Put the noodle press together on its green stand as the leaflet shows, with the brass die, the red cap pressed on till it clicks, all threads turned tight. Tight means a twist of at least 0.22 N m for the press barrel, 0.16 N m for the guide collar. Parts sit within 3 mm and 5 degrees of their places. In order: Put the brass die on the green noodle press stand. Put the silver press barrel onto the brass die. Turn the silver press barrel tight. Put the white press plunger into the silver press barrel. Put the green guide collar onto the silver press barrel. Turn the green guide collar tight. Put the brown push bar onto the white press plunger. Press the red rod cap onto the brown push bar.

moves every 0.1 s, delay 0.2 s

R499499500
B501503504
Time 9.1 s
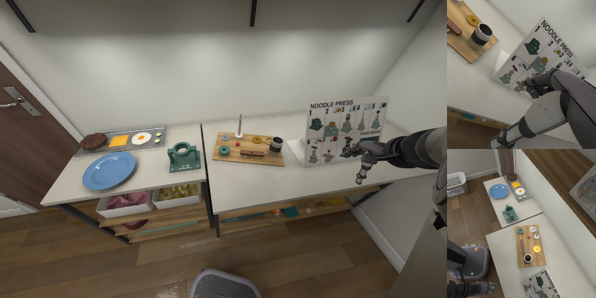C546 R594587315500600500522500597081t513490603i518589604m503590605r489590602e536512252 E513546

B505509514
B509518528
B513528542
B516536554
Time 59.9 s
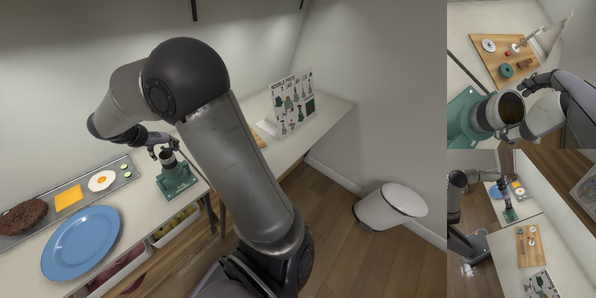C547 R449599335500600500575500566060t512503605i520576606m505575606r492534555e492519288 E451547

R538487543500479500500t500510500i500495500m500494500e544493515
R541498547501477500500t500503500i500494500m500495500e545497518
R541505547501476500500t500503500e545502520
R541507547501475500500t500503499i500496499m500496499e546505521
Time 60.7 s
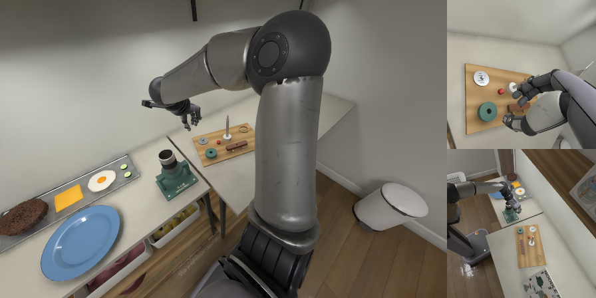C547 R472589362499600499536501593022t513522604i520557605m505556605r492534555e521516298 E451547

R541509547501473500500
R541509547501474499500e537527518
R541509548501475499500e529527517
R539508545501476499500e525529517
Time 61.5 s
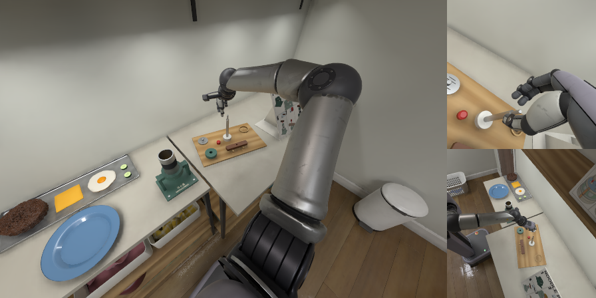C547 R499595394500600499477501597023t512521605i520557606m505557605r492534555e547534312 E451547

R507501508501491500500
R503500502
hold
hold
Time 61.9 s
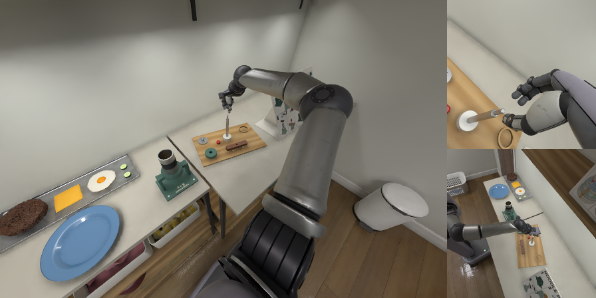C547 R505597401500600500459500591023t512521605i520557606m505557605r492534555e552543316 E451547

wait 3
R499499499
hold
hold
R499507500
R499517500
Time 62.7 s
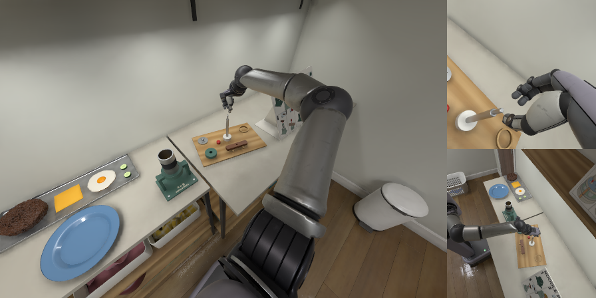C547 R505597401500600500458500591023t512521605i520557606m505557605r492534555e553544316 E451547

R499528500
R499535500
R499534500
R499529499
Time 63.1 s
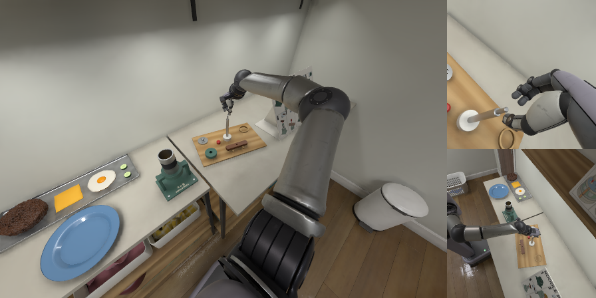C547 R505601402500600500458500591023t512521605i520557606m505557605r492534555e552545317 E451547

R500521499500499500500
R500515499t500505500i500494500m500496500
R500508499t500506500m500495500
Ri500493500m500495500
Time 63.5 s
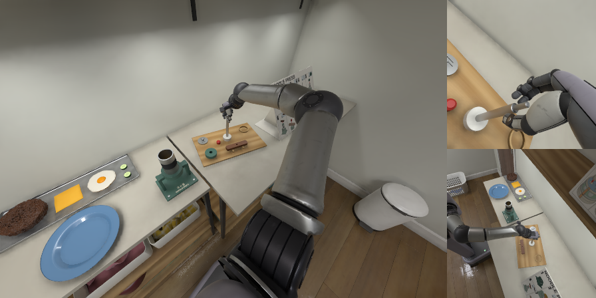C547 R505612402500600500458500591023t512521605i520557606m505557605r492534555e552548318 E451547

Rt500505500i500493500m500495500
Rt500505500i500493500m500495500
Rt500501500i500493499m500495500
Ri500498499m500495500
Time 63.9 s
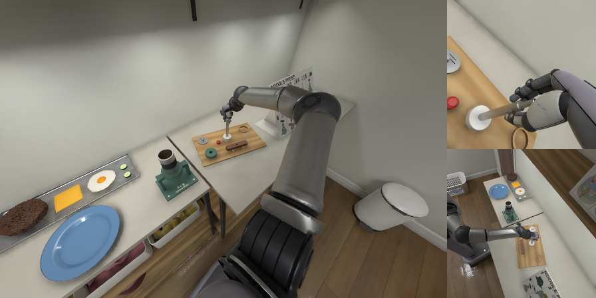C547 R505614402500600500457500590011t513527605i520549606m505551605r492534555e552549319 E451547

Rt501506498i499496498m500498499
Rt501513496i498494498m500498498r500500499
R500496499t501515496i498493498m500497498r500500497
R499488499t501513497m500496498
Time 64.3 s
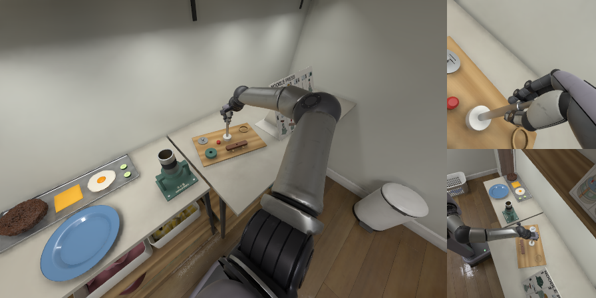C547 R505614402500600500457500590008t512526605i521546606m505547606r492534555e552549319 E451547

R498477497500499500500m500495498
R495465494500496500500t502512496i498492497m500494497r500500498e507495494
R490459487500492500500t502511496r500500498e507491492
R483458479500487500500t502513496r500500498e494471486
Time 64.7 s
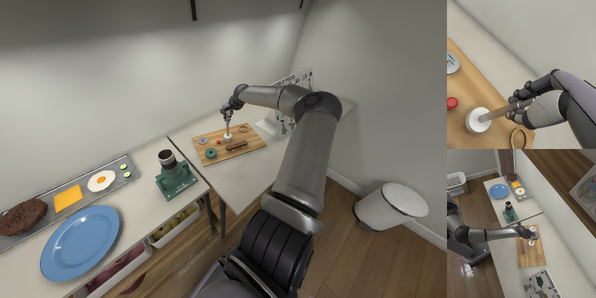C547 R505611401500600500457500590006t512529605i520546606m505549606r492534552e552547318 E451547

R477459471500484500500t502514495i498492497m499493497r500500498e479452480
R470461464500481500500t502516494i498491496m499493496r500500498e467443474
R466464459500478500500r500501498e463447471
R463467456500476500500r500501498e464456470
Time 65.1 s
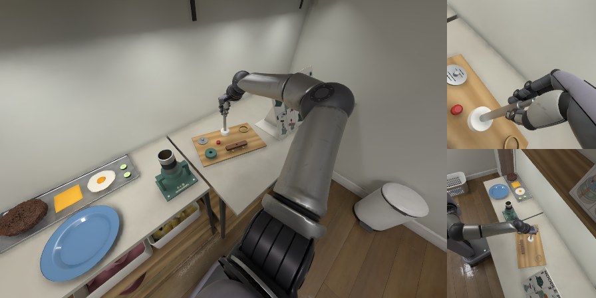C547 R500599396500600499446500584006t512529605i520546606m505548605r492534550e550539314 E451547

R462469454500474500500t503515495i497492497e466464471
R461470453500472500500e469470473
R460471452500471501500r500501499e471475475
R460471452500470501500e473480477
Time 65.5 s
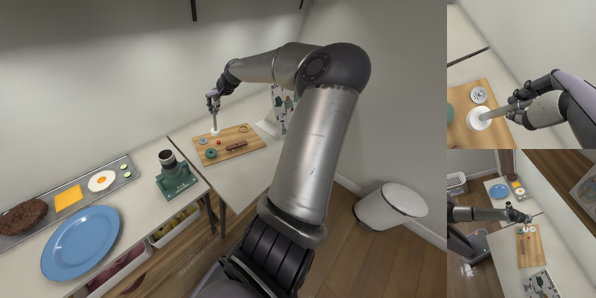C547 R489587382501600500426500567005t512529604i521545606m505548605r492535548e539523304 E451547

R460471452499469501500e476485479
R460471452499469500500e478488482
R460471451499469500500e481491484
R459471451499470500500e484493487
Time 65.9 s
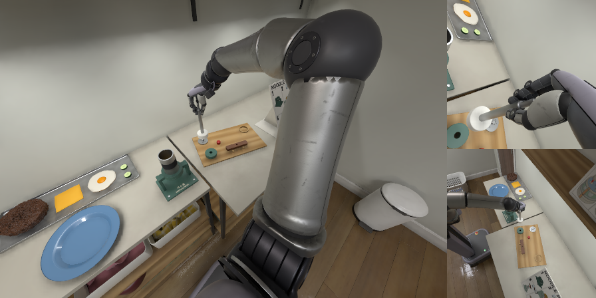C547 R478579369500600501409500542006t512529605i520546606m505548605r492536547e529515295 E451547

R460471451499471500500e487495490
R460473452499472500500e489497493
R462477453499473500500e489498496
R467486459500475500500e490500500
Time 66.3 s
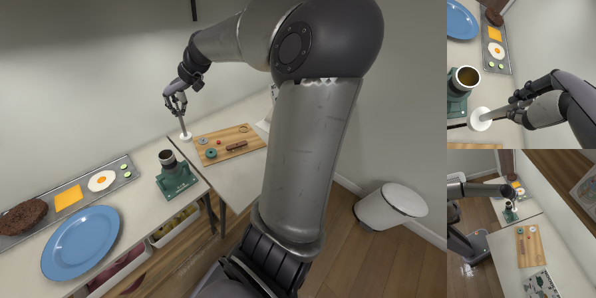C547 R463568351500600500400500504006t512529605i520546606m505548605r492536547e524512290 E451547

R474497467500476500500e491503505
R484506479500479501500e493506511
R492510490499482501500e496507515
R497508496499488501500
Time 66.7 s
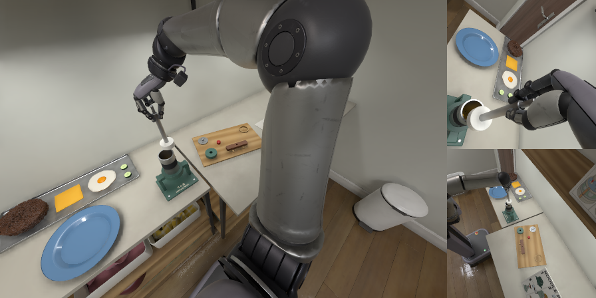C547 R451563337501600501403501474006t512529605i520546606m505548605r492536547e520512289 E451547

hold
hold
hold
hold
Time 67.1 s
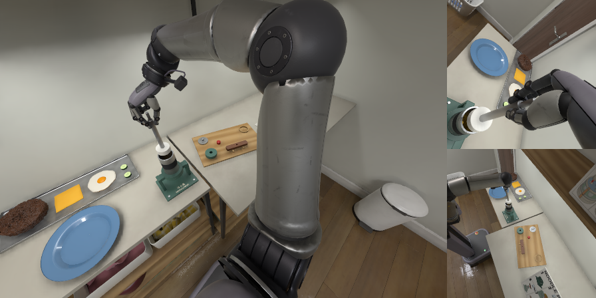C547 R449566334500600500409500458006t512529605i520546606m505548605r492536547e519514293 E451547

hold
R500500500
R500502500499500499500
R500504500498500499500
R500506500
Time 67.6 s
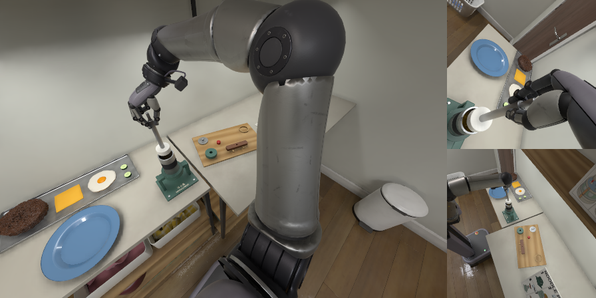C547 R449567334500600500409499458006t512529605i520546606m505548605r492536547e519514293 E451547

R500507499498500500500
R500507499
R500506499
R500505499
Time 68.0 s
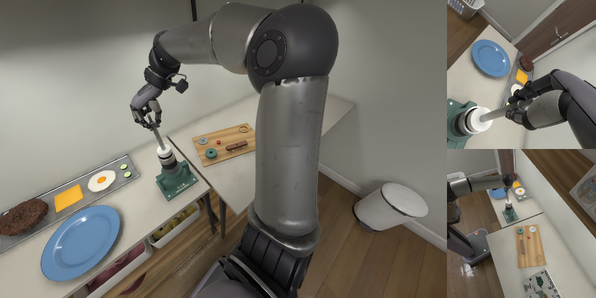C547 R449569335500600497409499458006t512529605i520546606m505548605r492536547e519515295 E451547

R500504498
R500503498
hold
hold
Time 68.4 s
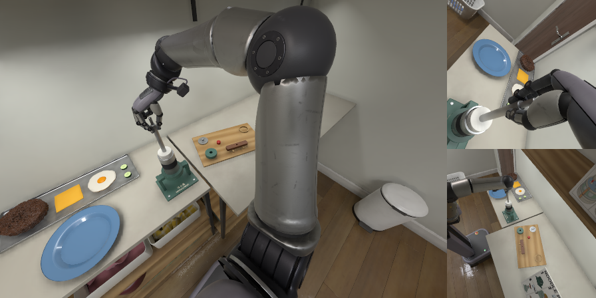C547 R449571335500600497409499458006t512529605i520546606m505548605r492536547e519515295 E451547

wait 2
R500507499
R500517499
R500528499
R500534499
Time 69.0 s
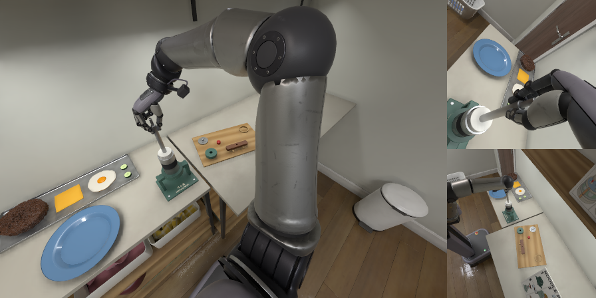C547 R449572335500600497409499458006t512529605i520546606m505548605r492536547e519515296 E451547

R500537498
R500536498
R500531498
R500524498e495505507
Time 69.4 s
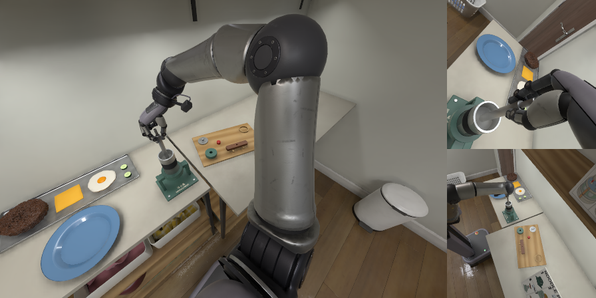C547 R449583335500600497409499458006t512529605i520546606m505548605r492536547e519517299 E451547

R499516499
R500510499
R500505499t501515495m500493497
hold
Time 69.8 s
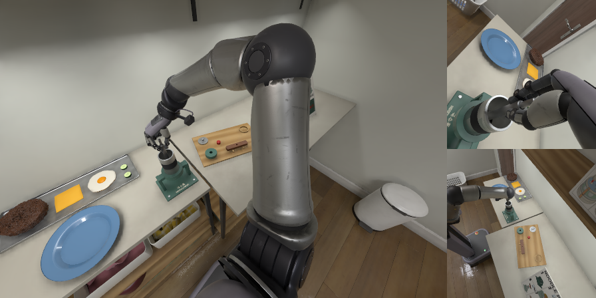C547 R449592335500600497409499458006t512529605i520546606m505548605r492536547e518519302 E451547

hold
hold
R499500499t501511497i499493498m500494498
Rt500504499i500498499m500498499
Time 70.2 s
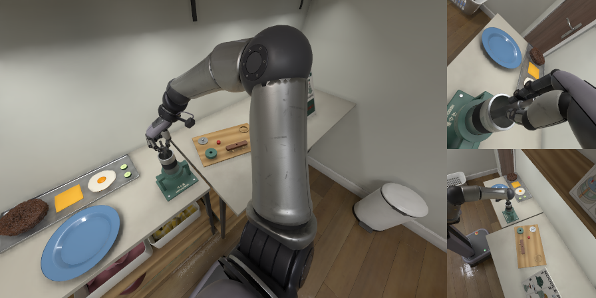C547 R449594335500600497409499458006t512529605i521546606m505548605r492536547e518519302 E451547

Rt500499500i500501500m500501500
Rt500498500i500503500m500503500
Rt500497500i499504500m500504500
Rt500496500i499505500m500505500
Rt500494500i499510500m500506500r500499504
Rt501496500i500508500
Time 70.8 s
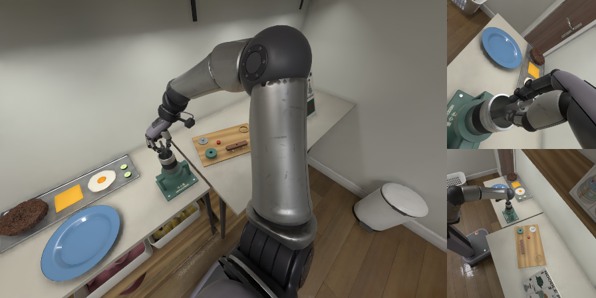C547 R449594335500600497409499458011t512526605i521548606m505551605r492536547e517519302 E451547

Ri500505499r500499504
Rr500499505
hold
Rr500499504
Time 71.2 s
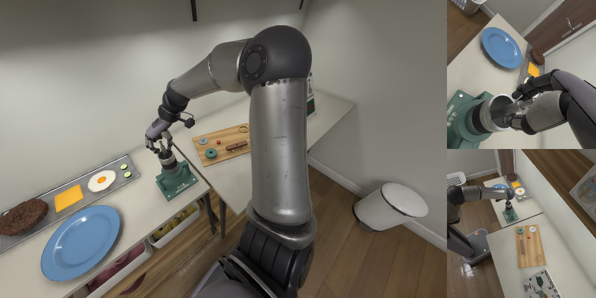C547 R449594335500600497409499458023t513521605i520557605m505557605r492535551e517519302 E451547

R500497499
R500489498
R500478499t500496499i500504500m500504500
R500469499t500488499i500512500m500513500
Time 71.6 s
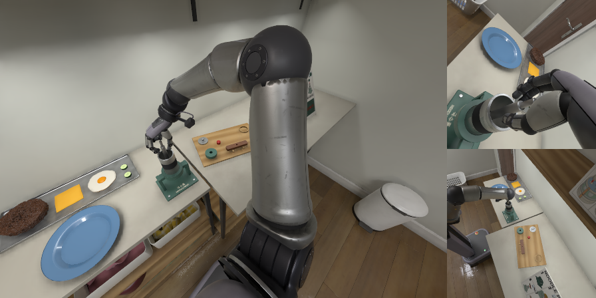C547 R449594335500600497409499458023t513521605i520557605m505557605r492534556e517519302 E451547

R501465500500501500500t500480500i500520500m500520500
R504465503500505500500t500480500i500519500m500520500
R509467507500508500500
R515476513500512500500
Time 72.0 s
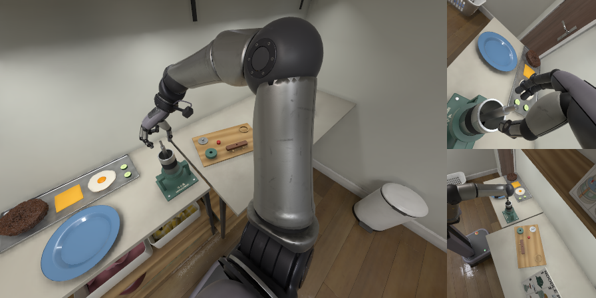C547 R449585335500600497409499458045t513511604i520568605m505568606r492534556e519517299 E451547

R520488518500513500500t500498500
R523500522501515500500
R523510523501516499500
R523516522501517499500e507500498
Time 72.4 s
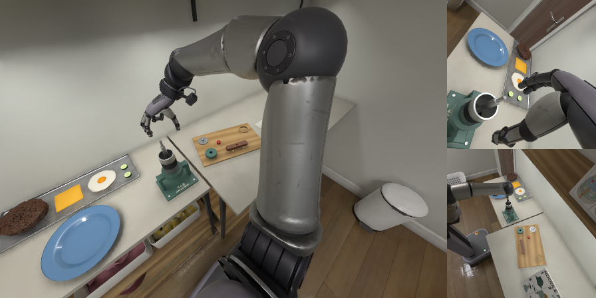C547 R455577340499600497404499471071t513498604i520580605m505581605r492534556e522515296 E451547

R522519521500518499500
R522520520500519500500
R521520520501520500500
R522521520501520500500
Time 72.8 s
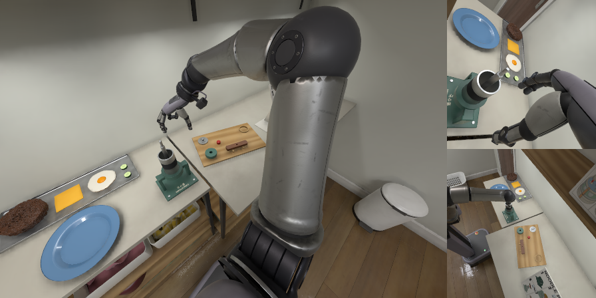C547 R462582348500600497400499491071t512498605i520580605m505581605r492534556e525515296 E451547

R521521520501520500500
R521521520501520499500
R521521520501521499500
R521522520501521499500
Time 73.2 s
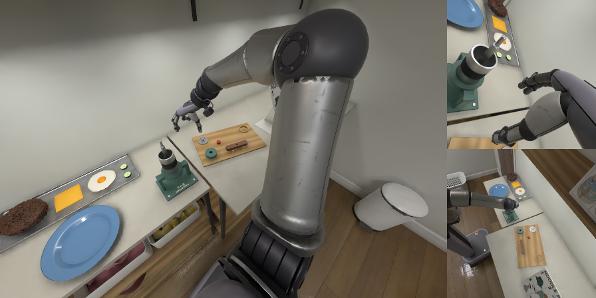C547 R470589355499600498401499515071t512498605i520580605m505581605r492534556e527516297 E451547

R520523519500521500500
R520524518501521500500
R519526517501521500500
R516528515501520499500
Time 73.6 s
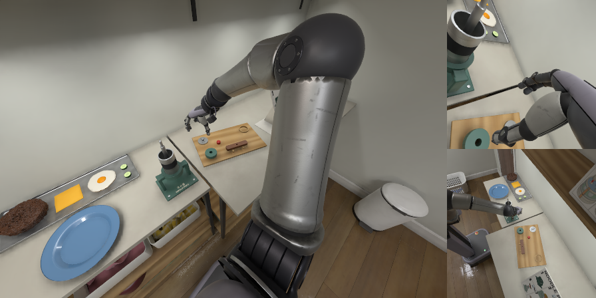C547 R477597362499600499408500538071t512498605i520580605m505581605r492534556e528517298 E451547

R515530513500520499500
R512532511500519499500
R510533509501519500500
R507534507501518499500
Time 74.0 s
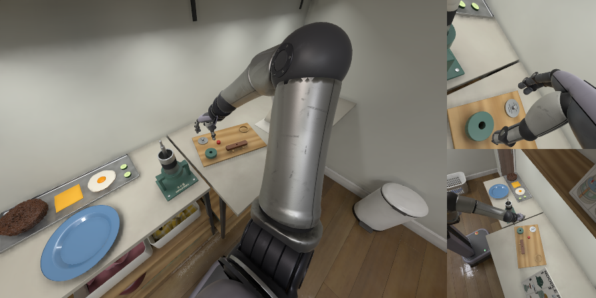C547 R482607367499600499419500559071t512498605i520581605m505581605r492534556e528519301 E451547

R505535505501518499500
R503536502500516499500
R502535500500515500500
R501530499500514500500
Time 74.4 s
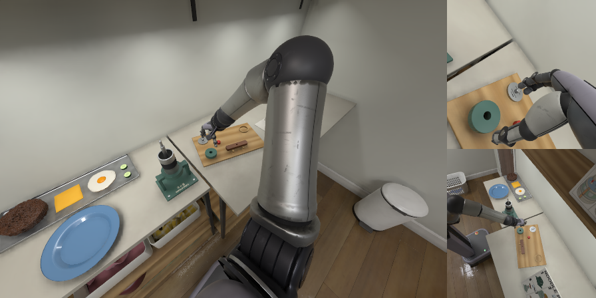C547 R485617370500600500432500573071t512498605i520581605m505581605r492534556e527523306 E451547

R500524499501513500500
R499515499
hold
hold
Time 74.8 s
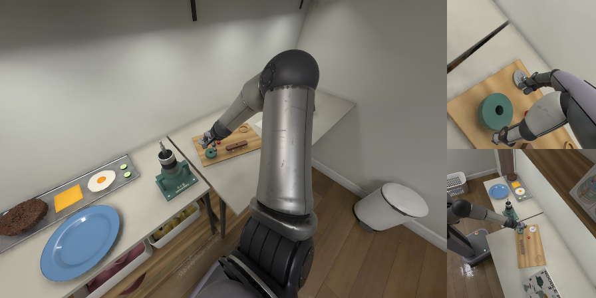C547 R485629370500600500446500584071t512498605i520581605m505581605r492534556e528528312 E451547

hold
R500499499
hold
R500503500
R499511500
R499518501
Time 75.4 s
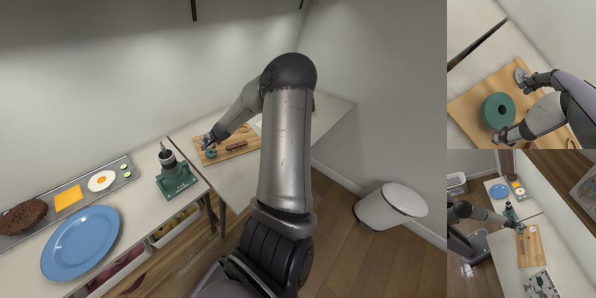C547 R485630370500600500448500585071t512498605i520581605m505581605r492534556e528529313 E451547

R499522501e510520515
R499520500e510519514
R499516499e509516511
R499510499t500505500i500494500m500495500e506511507
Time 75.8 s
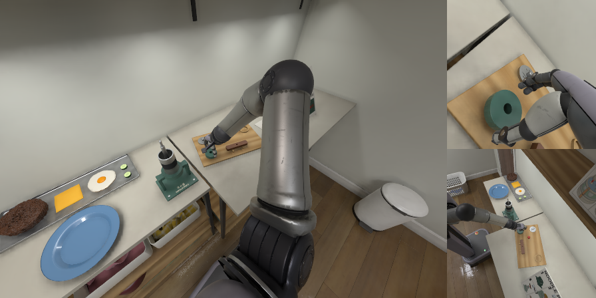C547 R485634371500600500448500585071t512498605i520581605m505581605r492534556e530533316 E451547

hold
Ri500494500m500495500
Rt500504500i500494500m500495500
Rt500504500i500494500m500495500
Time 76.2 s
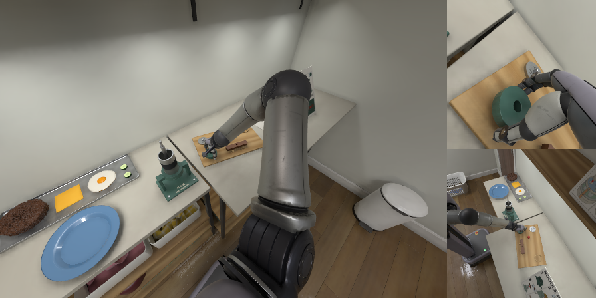C547 R485640371500600500448500585063t513501605i520576605m505578605r492534556e532538319 E451547

Rt500504500i500494500m500495500
Rt500499500i500500501m500495500
Rt500501500i500499500m500499500
R500498499t500509500i500495500m500497499r500500499
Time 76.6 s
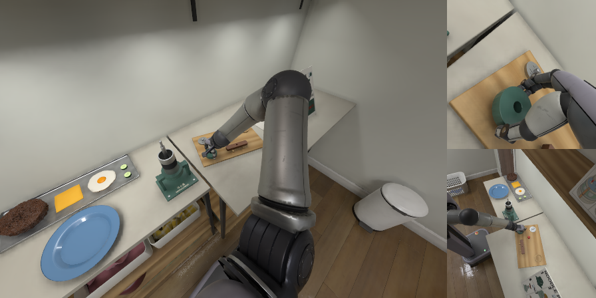C547 R485640371500600500448500585055t513504605i520571605m505572605r492534556e532538319 E451547

R500492499500499500500t501519499i499491499m500493499r500500497
R500484499500496500500t501524498i499489499m500490498
R498471498500489500500
R496461495500481500500t501523497i499488499m500489498r500500498
R490450490500469500500r500500498
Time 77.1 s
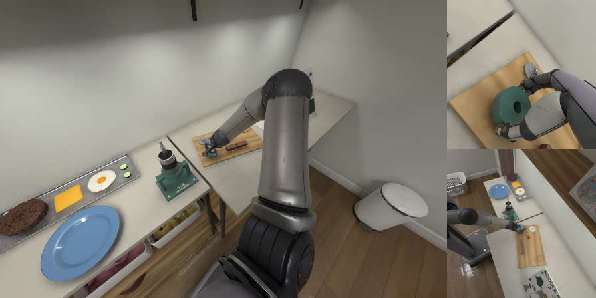C547 R485638371500600500447500585052t513506605i520570605m505571605r492534553e532536318 E451547

R485444484500458500500r500500498
R480442478500451500500
R476444474500447499500r500500498e500485484
R473445471500446499500e496490489
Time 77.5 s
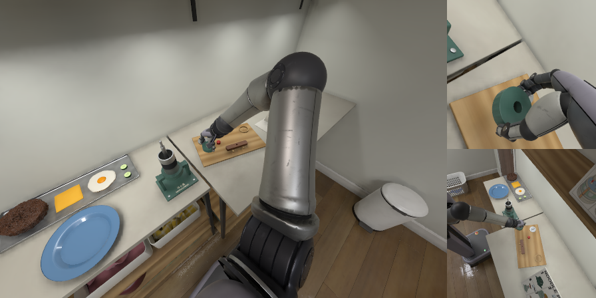C547 R482623368499600500423500564052t512507605i520570605m505571605r492534551e531528311 E451547

R471446470500446499500e493494494
R471447469500446500500t502522497r500501498e491498499
R471447469499446500500
R470448469499446500500
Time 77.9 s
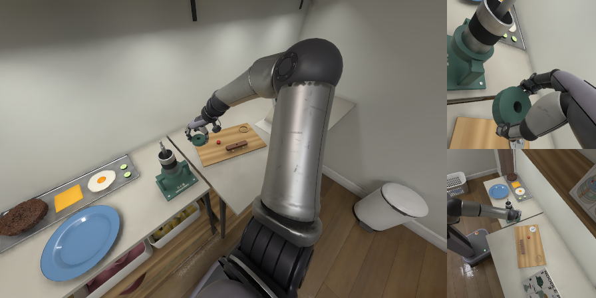C547 R474605359500600500400500508052t512507605i520570605m505571605r492534549e531523307 E451547

R470448469499448500500
R470448469499457500500r500501499
R469448468500468500500
R468452466500482500500
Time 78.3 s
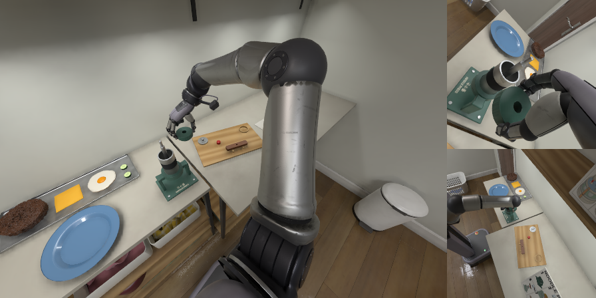C547 R464587349500600500414500448052t513506605i520570605m505571605r492535548e525524308 E451547

R467460466
R474484472
R483508482
R492520491
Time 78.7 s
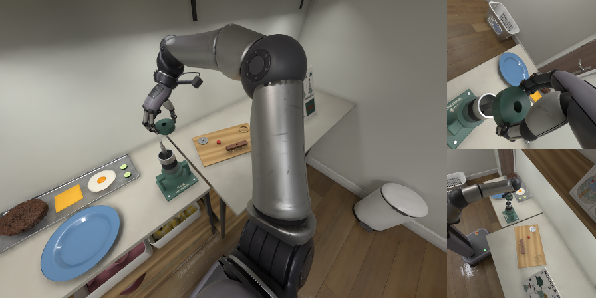C547 R455573340500600501432501427052t513506605i520570605m505571605r492536547e518522305 E451547

R497519496e498501502
R499511498e498501501
Re498500500
R500501498500499500500
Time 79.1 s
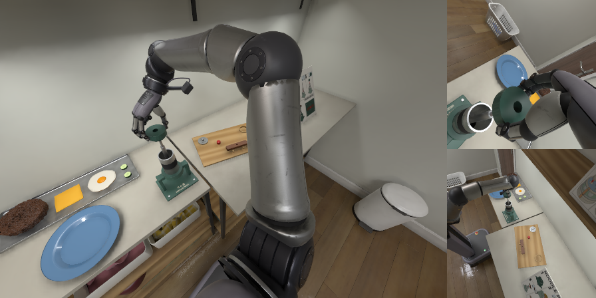C547 R449575335500600500432500426052t513506605i520570605m505571605r492536547e516521304 E451547

hold
hold
hold
Re505503505
